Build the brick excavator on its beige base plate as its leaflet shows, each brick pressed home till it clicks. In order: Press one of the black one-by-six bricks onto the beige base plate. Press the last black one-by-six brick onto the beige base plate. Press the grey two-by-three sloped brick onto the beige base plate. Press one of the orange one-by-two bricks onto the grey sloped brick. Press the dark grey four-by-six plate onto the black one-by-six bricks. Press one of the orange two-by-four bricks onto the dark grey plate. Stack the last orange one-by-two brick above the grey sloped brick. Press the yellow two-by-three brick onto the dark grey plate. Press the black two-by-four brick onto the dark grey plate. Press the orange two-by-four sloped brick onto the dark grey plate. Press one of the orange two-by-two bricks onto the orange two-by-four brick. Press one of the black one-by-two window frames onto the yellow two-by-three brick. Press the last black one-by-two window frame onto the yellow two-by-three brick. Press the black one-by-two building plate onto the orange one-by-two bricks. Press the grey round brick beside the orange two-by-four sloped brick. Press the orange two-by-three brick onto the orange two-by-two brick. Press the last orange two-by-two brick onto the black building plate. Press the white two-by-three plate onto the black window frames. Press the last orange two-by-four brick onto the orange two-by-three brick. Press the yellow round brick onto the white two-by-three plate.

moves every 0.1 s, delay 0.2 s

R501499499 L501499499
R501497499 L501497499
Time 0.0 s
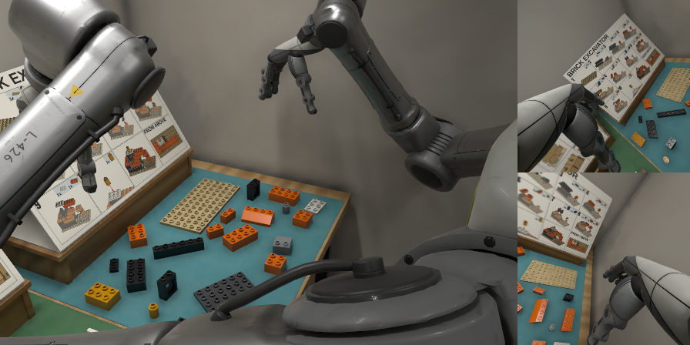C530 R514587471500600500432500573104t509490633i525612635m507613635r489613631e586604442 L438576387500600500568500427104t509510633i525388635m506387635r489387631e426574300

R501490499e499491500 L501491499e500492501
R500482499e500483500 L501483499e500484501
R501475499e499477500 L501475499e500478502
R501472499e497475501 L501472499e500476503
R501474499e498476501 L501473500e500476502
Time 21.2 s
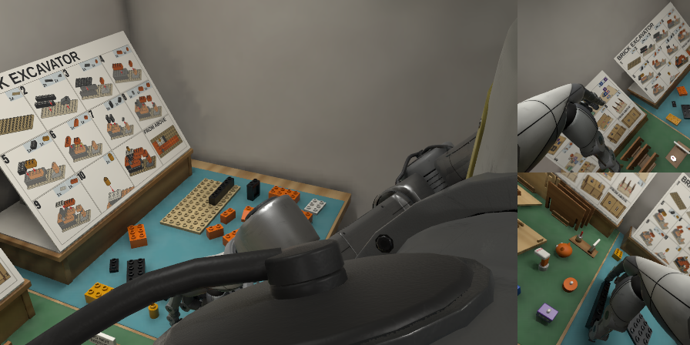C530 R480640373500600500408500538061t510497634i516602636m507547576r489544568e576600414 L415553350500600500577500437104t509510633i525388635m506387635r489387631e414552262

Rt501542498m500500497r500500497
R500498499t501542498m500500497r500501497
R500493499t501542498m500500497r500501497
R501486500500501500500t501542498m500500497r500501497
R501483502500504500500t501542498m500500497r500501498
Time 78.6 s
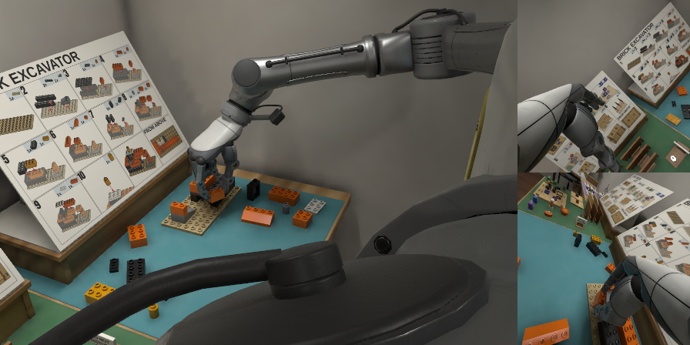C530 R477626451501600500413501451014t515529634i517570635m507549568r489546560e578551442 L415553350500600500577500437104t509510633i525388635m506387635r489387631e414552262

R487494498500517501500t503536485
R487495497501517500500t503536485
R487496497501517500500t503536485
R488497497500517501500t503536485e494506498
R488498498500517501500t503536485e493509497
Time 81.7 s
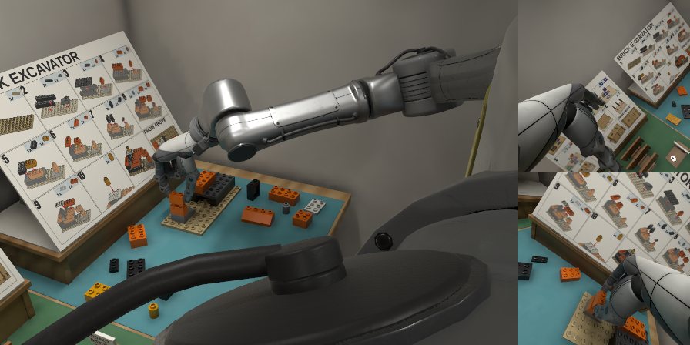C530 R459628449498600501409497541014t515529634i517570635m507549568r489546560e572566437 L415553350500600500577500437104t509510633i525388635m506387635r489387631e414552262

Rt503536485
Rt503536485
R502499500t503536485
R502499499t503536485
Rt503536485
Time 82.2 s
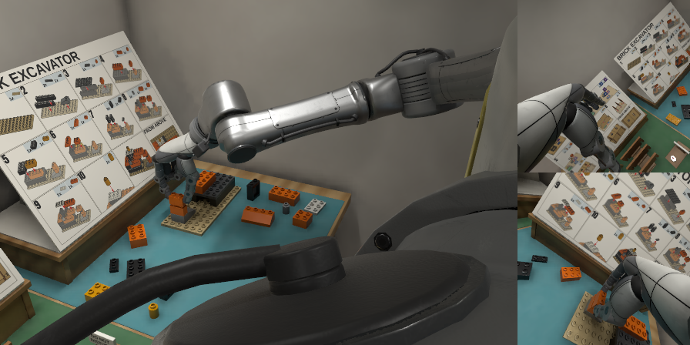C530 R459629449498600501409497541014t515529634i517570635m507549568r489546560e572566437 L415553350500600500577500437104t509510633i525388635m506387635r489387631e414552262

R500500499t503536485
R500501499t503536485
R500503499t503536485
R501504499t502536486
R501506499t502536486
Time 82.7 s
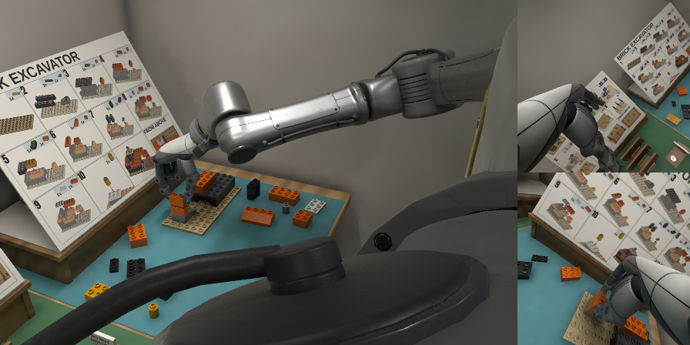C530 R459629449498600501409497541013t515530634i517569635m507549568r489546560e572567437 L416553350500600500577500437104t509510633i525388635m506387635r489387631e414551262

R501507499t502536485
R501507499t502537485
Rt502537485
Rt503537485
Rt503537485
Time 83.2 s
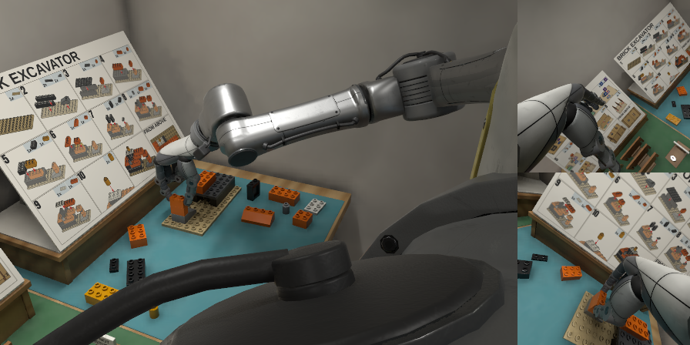C530 R459630449497600501409497541014t515528634i517569635m507549568r489546560e572567436 L416553349500600500577500437104t509510633i525388635m506387635r489387631e414552262

R501506499t502530490i505471488
R501504499t500512497i501488497
R501501499t500501500i501500500
R501500499t500500499i501501500
R501498499t500500499
R501492499i500501500
R501485498t500499500i500502500
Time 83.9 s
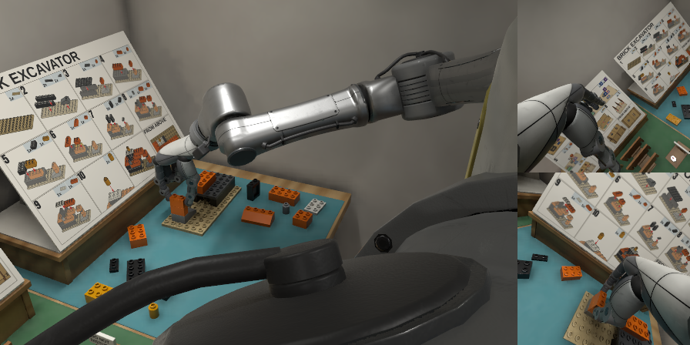C530 R459630449498600501409498541018t514526634i517571635m507549568r489546560e572567436 L415554350500600500577500437104t509510633i525388635m506387635r489387631e414552262

R497483490t499496500i500506500m500499503r500499503
R492485479t499493501i500509500m500499506r500499506e489494501
R487491466t499492500i500511500m500499506r500499506
R482495455499500499500t498491500i499511500m499500507r500499506
R479498448t498491500i499511500m499500506r500499505
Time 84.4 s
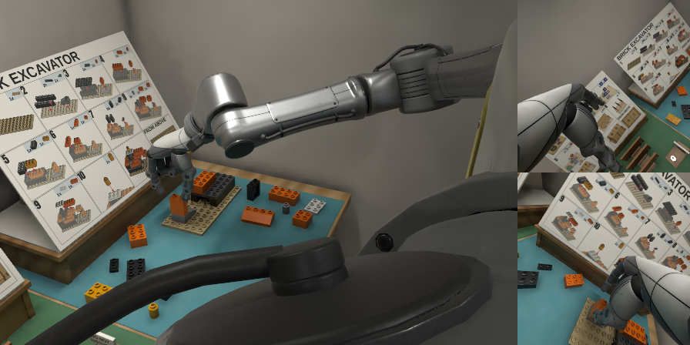C530 R456623441498600501409497541028t513519634i517581635m507548573r489545566e569565437 L416553350500600500577500437104t509510633i525388635m506387635r489387631e414552262

R479500448t499492500i500509500m500500505r500499504
R480502448i500505500
R480503448500500499500m500500502e467512482
R480506449e466512480
R480508451e467513478
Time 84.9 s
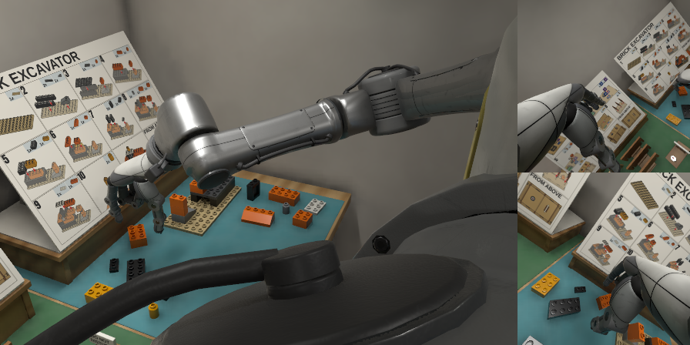C530 R444624414499600500409499541044t512509634i516592636m507547580r489544571e554573429 L415553350500600500577500437104t509510633i525388635m506387635r489387631e414551262

R483511457
R487513466500500500500
R493515479
R498514490
R500510496
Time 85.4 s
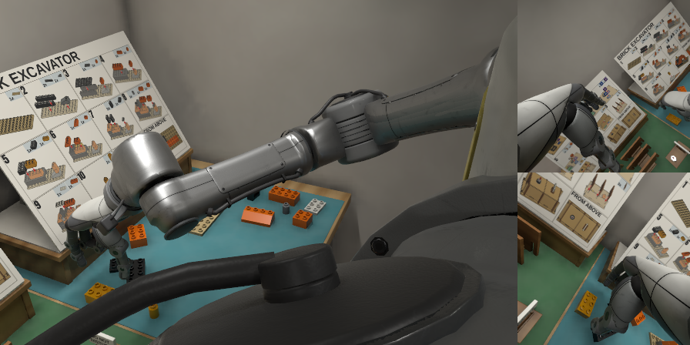C530 R435631394500600500409500541045t512509634i516592636m507547580r489544571e541580419 L415553349500600500577500437104t509510633i525388635m506387635r489387631e414552262

R501505499
hold
hold
hold
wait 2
R502500501
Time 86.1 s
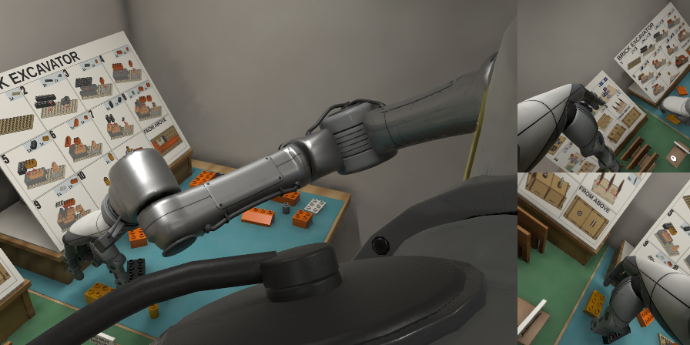C530 R435634393500600500409499541045t512509634i516592636m507547580r489544571e541582418 L415553349500600500577500437104t509510633i525388635m506387635r489387631e414552262

hold
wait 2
R501505501t500502500i500497500
R501510502t501504500i500496500
R501512501i500495500
R501510499t501503500i500495500
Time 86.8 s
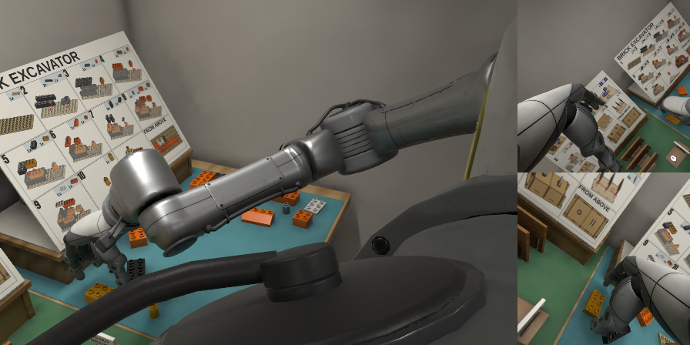C530 R435636393500600500409500541043t512510634i516591636m507547580r489544571e541583417 L415553349500600500577500437104t509510633i525388635m506387635r489387631e414552262

R501508499t501503500i500495500
R501504500i500495500
R501501500500500500500t500503500i500495500
Ri500495500
Rt500502500i500495500
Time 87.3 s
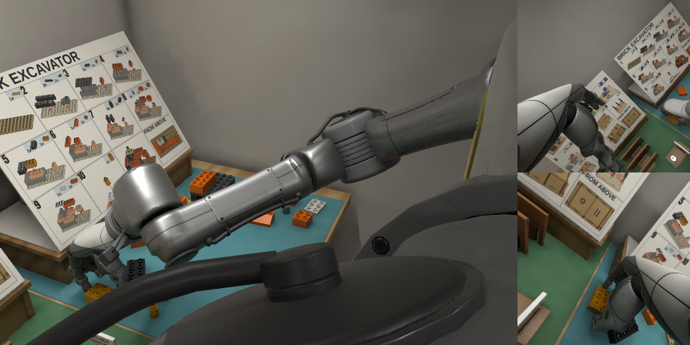C530 R435640394500600500409500541035t513515634i516583636m507547580r489544571e542584416 L415553349500600500577500437104t509510633i525388635m506387635r489387631e414552262

Rt501503500i500495500
Rt501504500i500494500
Rt500499500i500499500
Rt501513499i502486497m500500498r500500499
Rt502528494i503473491m500500496r500500497
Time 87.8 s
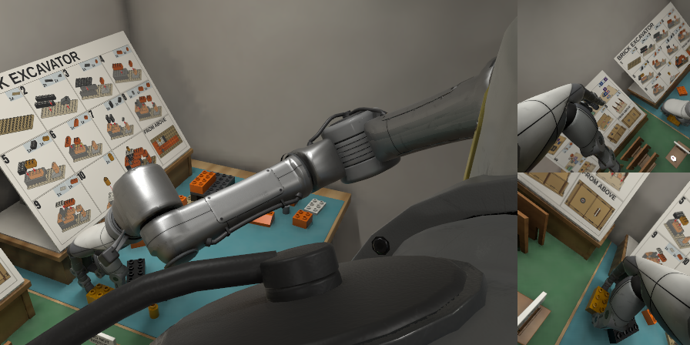C530 R435640394500600500409500541030t513517634i516578636m507547580r489544571e542584416 L415553349500600500577500437104t509510633i525388635m506387635r489387631e414552262

R501498500t504539489i505464486
R501493500500501500500t504538489m500500497r500500497e496494502
R501486501500502500500t504540488i507463486m500500497r500500497
R503480504500506500500t504539488m500500497r500500497
R506477509500510500500t504539488m500500497r500500497
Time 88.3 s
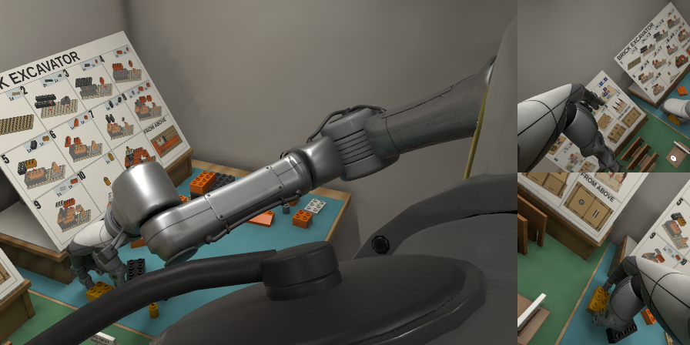C530 R435637394500600500409500542027t513519634i515576635m507547575r489544567e541583417 L415553350500600500577500437104t509510633i525388635m506387635r489387631e414551262

R510476517500514500500t503539488i507463485m500500497r500501497
R515477524500516500500t503539488i507462485m500500497r500501497
R518480530500518499500t503539488m500500497r500501497e508494509
R519483533500518499500t503539488m500500497r500501498e509494510
R520486535500518500500t503539488m500501498r500501498e510495509
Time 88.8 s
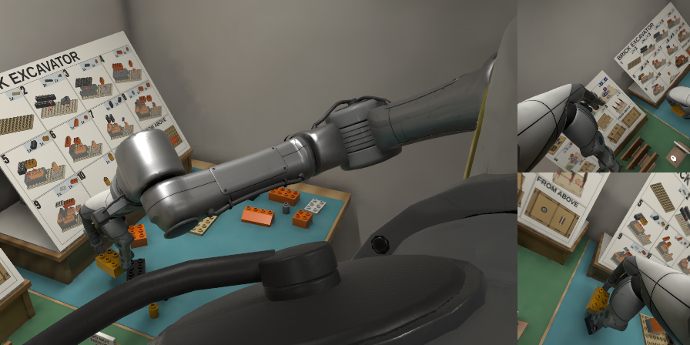C530 R441626404499600500423500564026t513519634i516576635m507548570r489545562e544580420 L415553349500600500577500437104t509510633i525388635m506387635r489387631e414552262

R521489536500518500500t503539488m500501498r500501499e511497508
R521491538500518499500t503539488e511497507
R522492539500518499500t503539488e510497507
R522493539501519500500t502539488e510497506
R522495539501519500500t502539488e510498505
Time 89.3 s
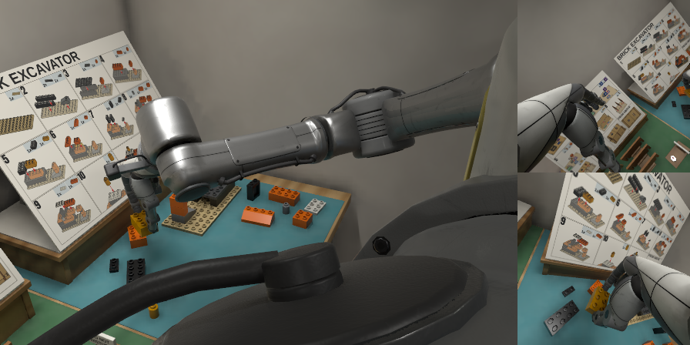C530 R452620423499600499449501586027t513519634i516576635m507549568r489546560e551578425 L415553350500600500577500437104t509510633i525388635m506387635r489387631e414552262

R522496539500518499500t502539488e508497505
R522496539500518499500t502539488e507497505
R521497538501518500500t502539488e506497504
R521499537501518500500t502539488e505497503
R521499537501518500500t502539488
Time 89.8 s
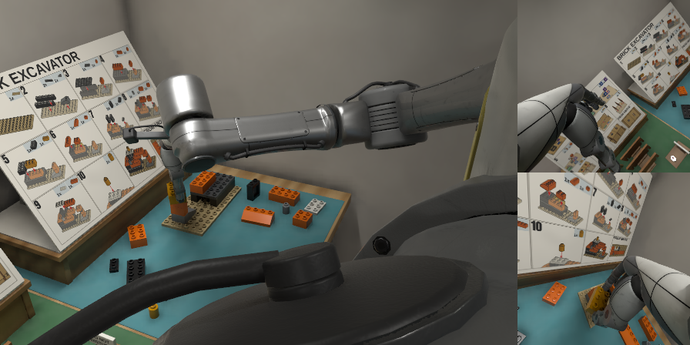C530 R463618444499600499481500598027t513519634i516576635m507549568r489546560e557577428 L415553350500600500577500437104t509510633i525388635m506387635r489387631e414552262

R521500536500518500500t502539488
R520501534500518500500t502539488
R519502533501518499500t502539488
R517504530501518499500t502539488
R515505526501517500500t502539488e492498499
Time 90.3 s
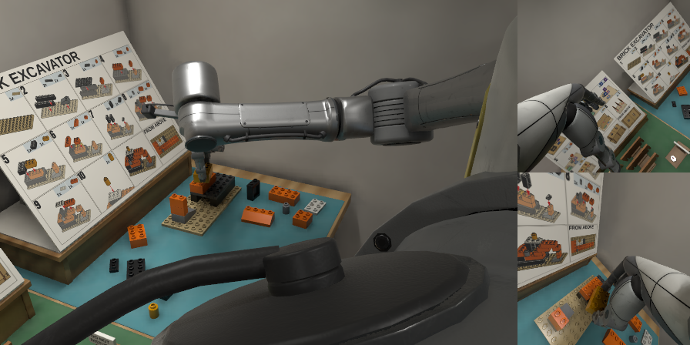C530 R474619464499600499514501599027t513519634i516576635m507549568r489546560e560577429 L415553350500600500577500437104t509510633i525388635m506387635r489387631e414552262

R510507518501515500500t502539488e491498498
R506507511501512500500t502539488
R503508504501507500500t502539488
R502509500t502539488
Rt501539488
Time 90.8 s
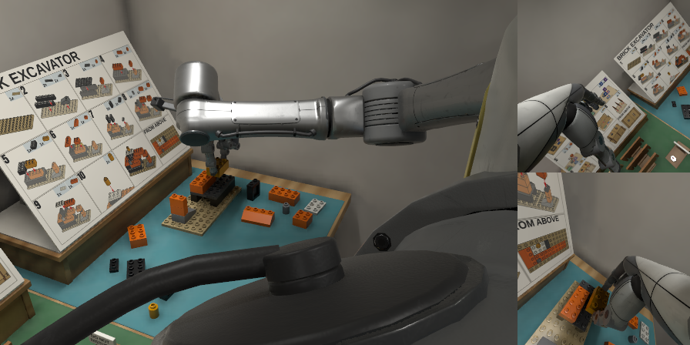C530 R479623473499600500538500593027t513519634i516576635m507549568r489546560e557577428 L415553350500600500577500437104t509510633i525388635m506387635r489387631e414552262

R501501499t501539488
Rt501539488
Rt501539488
Rt501539488
Rt501539488
R500499499t501539488
R500499498t501539488
Rt501539488
Rt501539488
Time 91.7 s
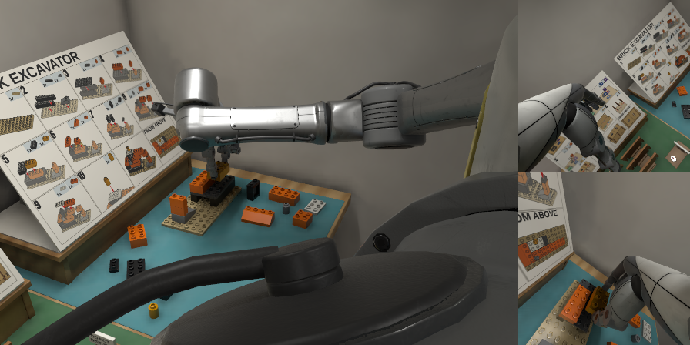C530 R479625473499600501538500593027t513519634i516576635m507549568r489546560e556578427 L415553350500600500577500437104t509510633i525388635m506387635r489387631e414552262

Rt501539488
Rt501539488
Rt501539488
Rt501539488
Rt501539488
Rt500539488
Rt500539488
Rt500539488
R500500497499500499500t500539488
R500502497t500539488
R501505498t500539488
R501508499t500539488
R501510499t500539488
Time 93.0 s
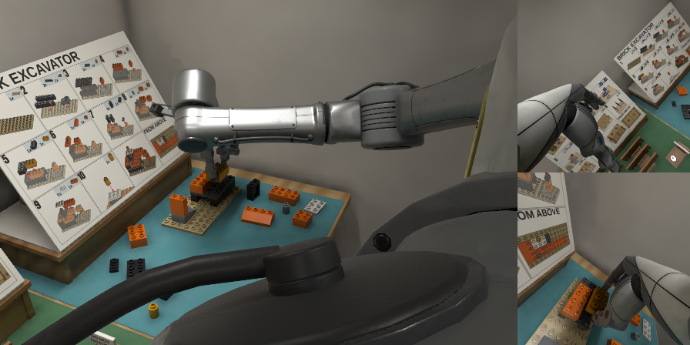C530 R478626472500600500538500593027t513519634i516576635m507549568r489546560e556578427 L415553350500600500577500437104t509510633i525388635m506387635r489387631e414552262

R500509500t500539488
R500506500t500539488
R500503499t500539488
R500501499t500539488
R500501500t500539488
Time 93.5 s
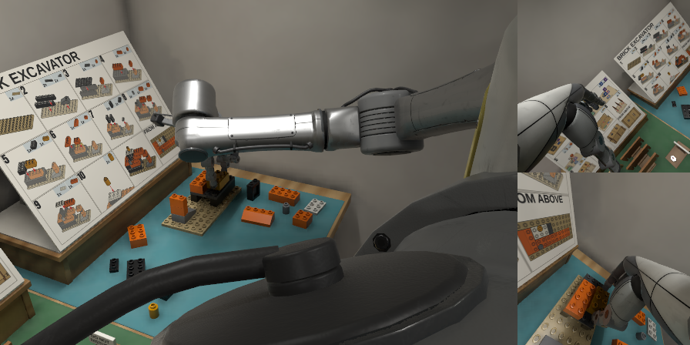C530 R478631472500600500538500593027t513519634i516576635m507549568r489546560e555580426 L415553350500600500577500437104t509510633i525388635m506387635r489387631e414552262

R501500501t500539488
Rt500539488
R502499498t500539488
R501499496t500539488
R499500497t499539488
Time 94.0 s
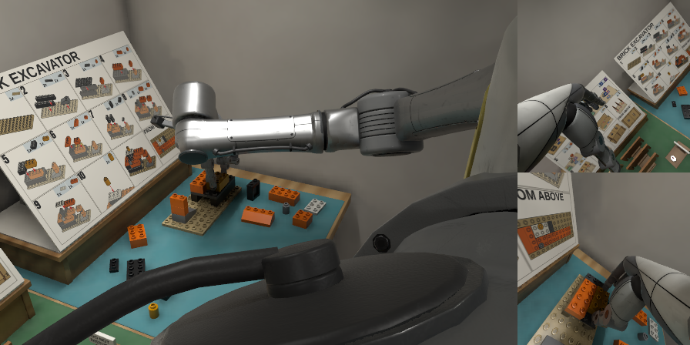C530 R478631472500600500538500593027t513519634i516576635m507549568r489546560e555580426 L415553350500600500577500437104t509510633i525388635m506387635r489387631e414552262

R499500499t499539488
R500501501t499539488
R501503501t499539488
R501505500t499539488
R501509500t499539488
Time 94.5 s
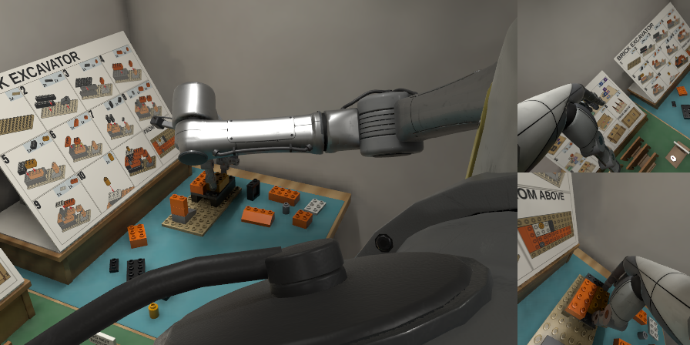C530 R478632472500600500538500593027t513519634i516575635m507549568r489546560e555580425 L416553349500600500577500437104t509510633i525388635m506387635r489387631e414552262

R501512500t499539488
R501514500t499539487
Rt504539488
Rt504539488
Rt504539488
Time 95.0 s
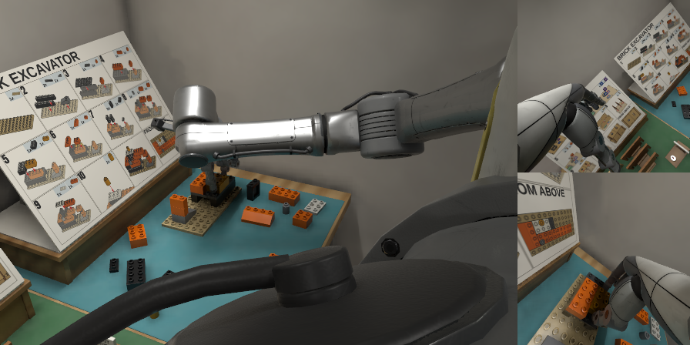C530 R478633472500600500538500593027t513519634i516575635m507549568r489546560e555581425 L416553349500600500577500437104t509510633i525388635m506387635r489387631e415552262

Rt504539488
R501509500t502522496i504479494
R501505500t500502500i500498500
R501502500t500499500i500501500
R501499500
R501494499t500500499i500501500
R502488499e499493504
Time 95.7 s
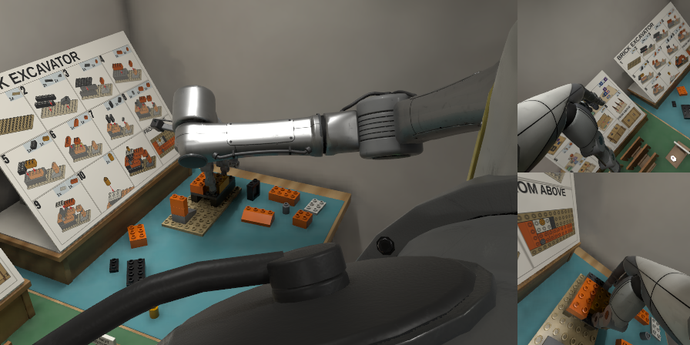C530 R478633472500600499538500593031t513516634i515577635m507549568r489546560e555581425 L415554350500600500577500437104t509510633i525388635m506387635r489387631e414552262

R501481498t499497500i500504500
R500476497500499500500t499495500i500509500m500499505r500498505
R496477488500495500500t499493501i501512500m500499506r500499506
R488484472500490500500t499492500i501512500m500500506r500499506
R481491459500488500500t499491500i501511500m500500507r500499506
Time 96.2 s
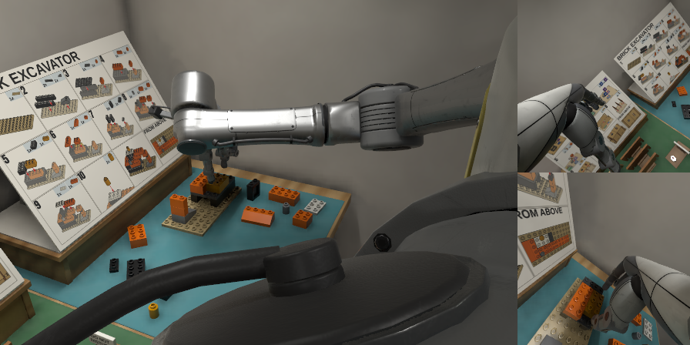C530 R477624470500600500535500594039t512511633i516586635m507547572r489544564e556578427 L415553350500600500577500437104t509510633i525388635m506387635r489387631e414551262

R479495453500488500500t498491500i500510500m500500506r500499505e487504493
R479497453500489500500t499494500i500507500m500499505e485504492
R478499454499490500500t500498500e483505490
R479501454499490500500e481506488
R479502453500489500500e481506486
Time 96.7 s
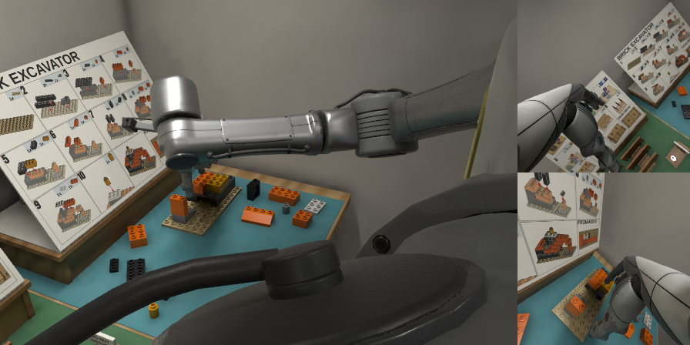C530 R466621447500600500515500599057t510501634i516600635m507547580r489544571e551581423 L415553350500600500577500437104t509510633i525388635m506387635r489387631e414552262

R479502453500489500500e480505485
R479504454499490500500e480505485
R479506455499489500500
R479509455500489500500
R481512459500489500500
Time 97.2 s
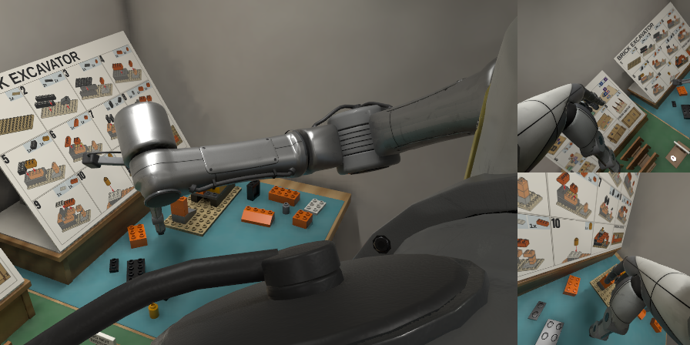C530 R453624422500600500495500600056t511501634i516600635m507547580r489544571e541584416 L415553349500600500577500437104t509510633i525388635m506387635r489387631e414552262

R485514466500490500500
R491515477499492501500e493503492
R496515488499495501500
R500512496
R501507499500499501500
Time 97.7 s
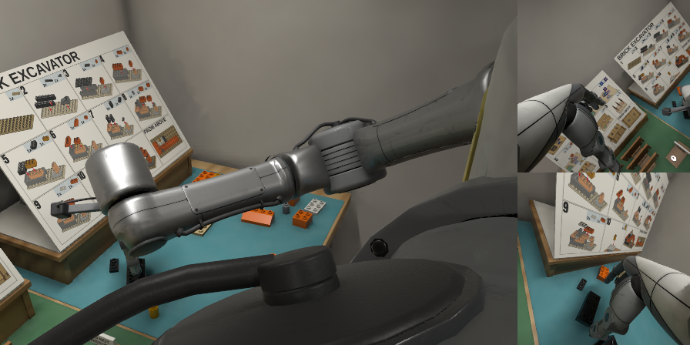C530 R446631407500600500479500598056t511501634i516600635m507547580r489544571e536587410 L415553349500600500577500437104t509510633i525388635m506387635r489387631e414552262

R501503500
hold
hold
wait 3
R502500501
hold
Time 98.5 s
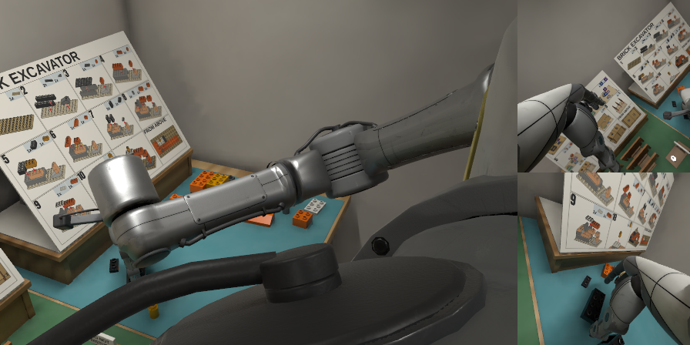C530 R445634406500600500478500598056t511501634i516600635m507547580r489544571e536588409 L415553349500600500577500437104t509510633i525388635m506387635r489387631e414552262

hold
hold
R502505500t501504500i500497500
R502511500t501506500i500495500
R502512500t501506500i500495500
R501510500t501506500i500495500
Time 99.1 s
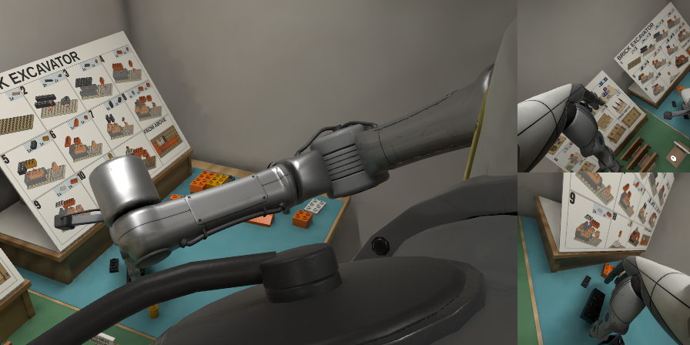C530 R446636407500600500478500598053t511503634i516599635m507547580r489544571e537589409 L415553349500600500577500437104t509510633i525388635m506387635r489387631e414552262

R501507500t501506500i500495500
R501504500500500500500t501505500i500495500
R501502500t501505500i500495500
Rt501504500i500495500
Rt500499500i500499500
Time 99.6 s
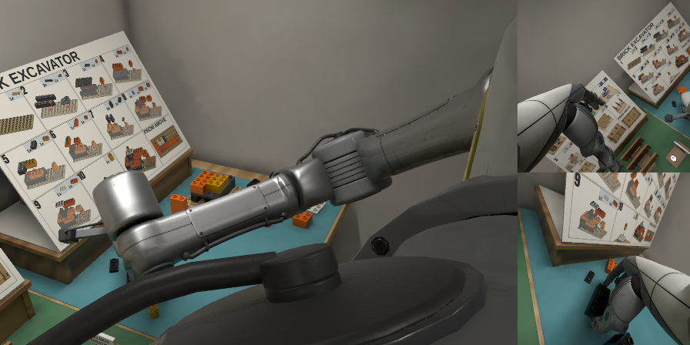C530 R446640407500600500478500598041t512512634i516591635m507547580r489544571e537590408 L415553349500600500577500437104t509510633i525388635m506387635r489387631e414552262

Rt501513499i501486499m500500499r500500499
Rt502528496i503472496m500500497r500500497
Rt503540491i504462491m500500496
Rt503539491r500500497
Rt503539490i503462490m500500497r500500497
R501498500t503539490m500500497r500500497
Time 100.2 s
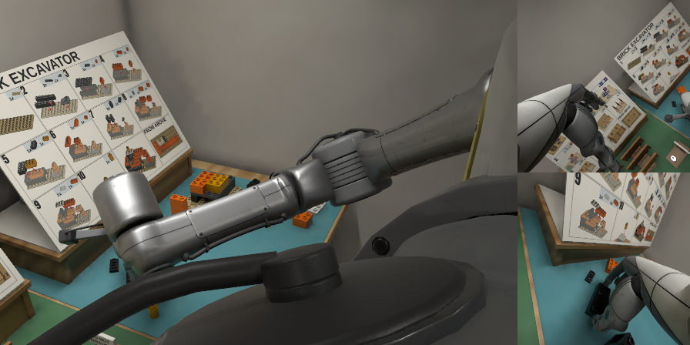C530 R446640407500600500478500598036t513514634i517587636m507547576r489544568e537590408 L415553349500600500577500437104t509510633i525388635m506387635r489387631e414552262

R501493500t503539490m500500497r500500497
R502486501500499500500t503538490m500500497r500501497
R504478505500495500500t503539490m500500497r500501497e503489513
R506473512500492500500t503539490m500500497r500501497e508485520
R511471525500489500500t503539490m500500497r500501498e518482528
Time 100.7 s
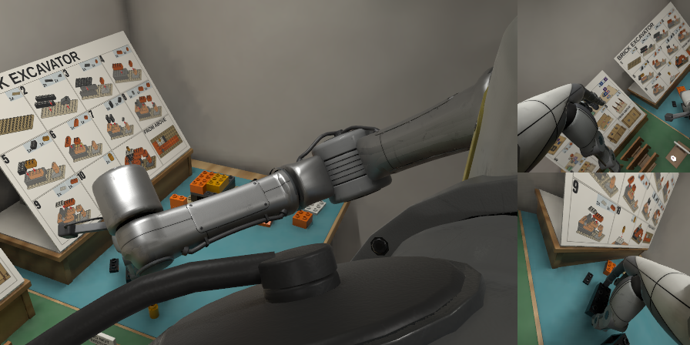C530 R446635407500600500475500597036t513515634i517587635m507547572r489545563e538588410 L415553349500600500577500437104t509510633i525388635m506387635r489387631e414552262

R516472536499486500500t503539490m500501498e528480533
R519477543499485500500t503539490m500501498r500502499e534478534
R520482546500485500500t503539490m500502499e537478531
R521486547500485500500t503539490e538479528
R521489547499485500500t503539490e538479524
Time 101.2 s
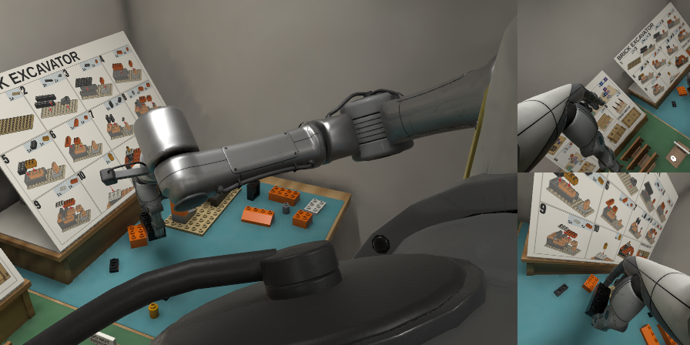C530 R454622426500600500452500588037t513515634i516587635m507548568r489547560e553577426 L415553350500600500577500437104t509510633i525388635m506387635r489387631e414552262

R521492548499486501500t503539490e536480520
R520493548500486501500t503539490e534480517
R520495548500486501500t503539490e531480514
R521497548500486501500t503539490
R521498548500485501500t503539490
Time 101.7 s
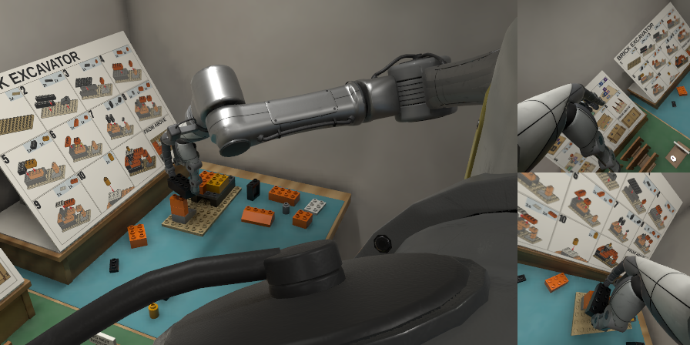C530 R465619452500600500430500571037t513515634i516587635m507549568r489547560e573566437 L415553350500600500577500437104t509510633i525388635m506387635r489387631e414552262

R521501548500485501500t503539490
R520503548500484501500t503539490
R519506544500484500500t503539490
R514508533500486500500t503539490
R509509520500489501500t503539490
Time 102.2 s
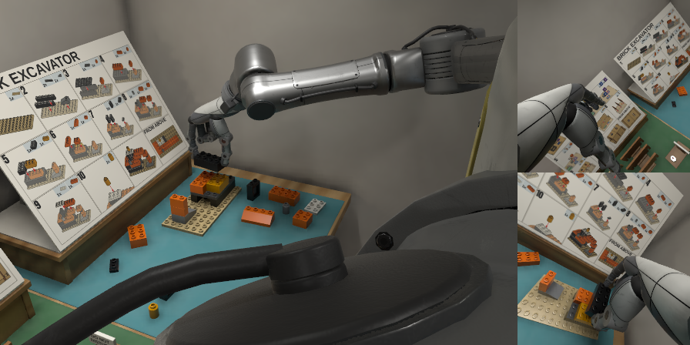C530 R476620477500600499412500548037t513515634i516587635m507549568r489547560e583556441 L416553350500600500577500437104t509510633i525388635m506387635r489387631e414552262

R505510509t503539490
R502509502t503539490
R501506498500500500500t503539490
Rt503539490
Rt503539490
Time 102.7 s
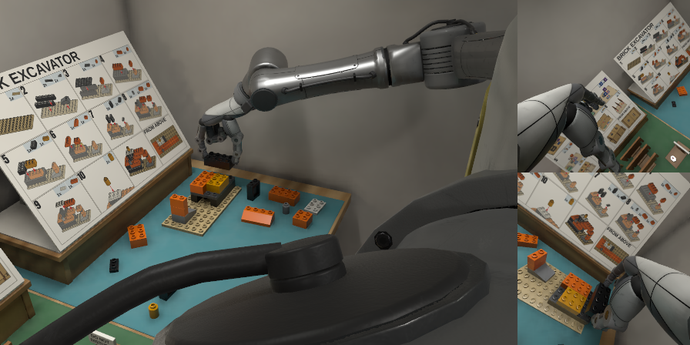C530 R478625483499600499408500539037t513515634i516587635m507549568r489547560e582556441 L416553350500600500577500437104t509510633i525388635m506387635r489387631e414552262

Rt503539490
R500499499t503539490
Rt503539490
Rt503539490
Rt503539490
Rt503539490
Rt503539490
Rt503539490
R500501498t502539490
R500505498500500499500t502539490
R500508498t502539490
R500509498t502539490
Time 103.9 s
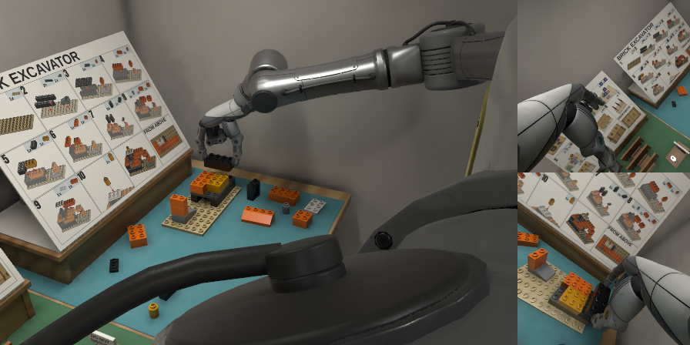C530 R478626483499600499408500539037t513515634i516587635m507549568r489547560e582557441 L416553350500600500577500437104t509510633i525388635m506387635r489387631e414552262

R500508498t502539490
R500505498t502539490
R500503498t502539490
Rt502539490
R500501499t502539490
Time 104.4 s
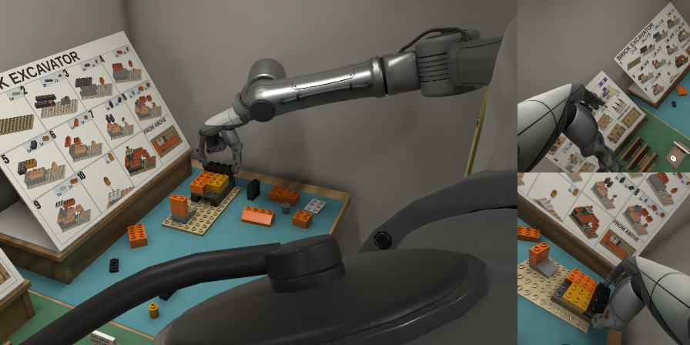C530 R478631482500600499408501539037t513515634i516587635m507549568r489547560e581559440 L416553350500600500577500437104t509510633i525388635m506387635r489387631e414551262

R499500499t502539490
Rt502539490
R501500500t502539490
R503500499t502539490e498497501
R503500498t502539490
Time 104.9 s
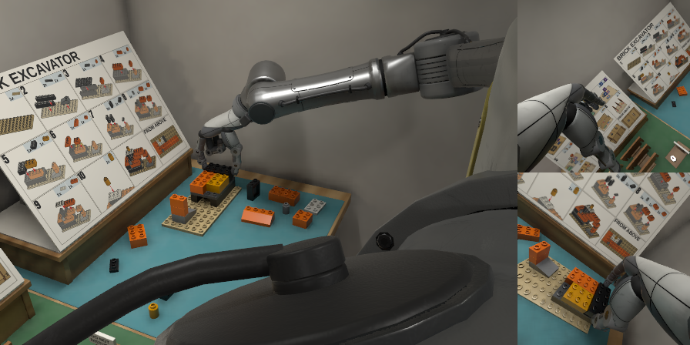C530 R478631482500600499408501539037t513514634i516587635m507549568r489547560e580559440 L416553350500600500577500437104t509510633i525388635m506387635r489387631e414552262

R501501497t502538490
R500501499t502538490
R499503499t502539490
R500507499t502539490
R501511499t502539490
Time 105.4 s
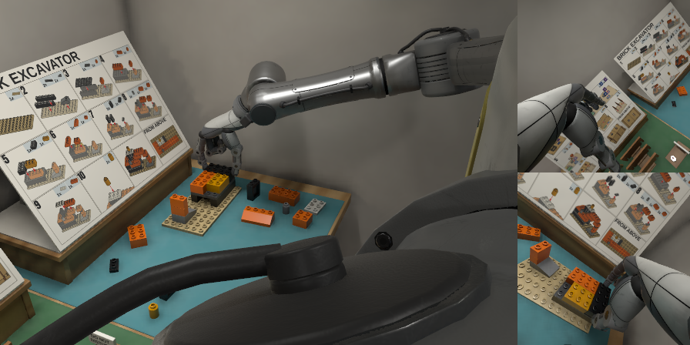C530 R478632482500600499408500539038t513514634i516587635m507549568r489547560e580559440 L416553350500600500577500437104t509510633i525388635m506387635r489387631e414551262

R501515499t502539490
R501517499t502539490
Rt503539490
R502513499t503540490
Rt503540490
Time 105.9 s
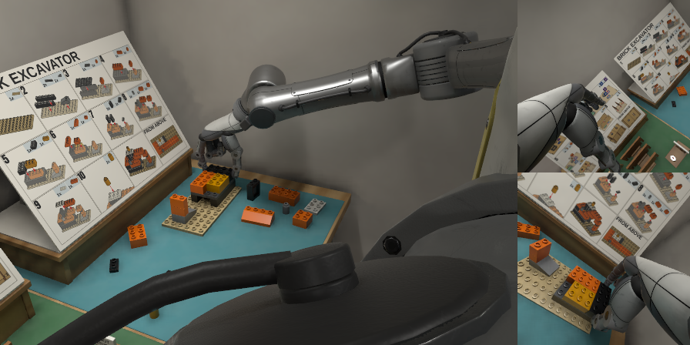C530 R478633482500600500408500539038t512513634i516586635m507549568r489547560e579560440 L416553349500600500577500437104t509510633i525388635m506387635r489387631e415552262

Rt503540490
R502510499t501523497i502479497
R502506499t500502500i500498500
R502503499t500499500i500501500
R502499499
R502491499t500499500
